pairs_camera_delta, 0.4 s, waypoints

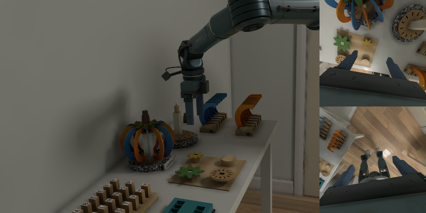R 608 -340 1432, 8 96 27, 89 -19 42, 110. L 112 30 1219, 8 96 27, 40 -28 87, 84. Base. Camera 518, -8 -96 -27

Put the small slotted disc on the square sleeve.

R: position x=+0 y=+0 z=+0 | L: position x=+48 y=+78 z=-133 rotation rx=-0.3 ry=-3.3 rz=-1.2 | base forward=+0 left=+0 turn_left=+0.0
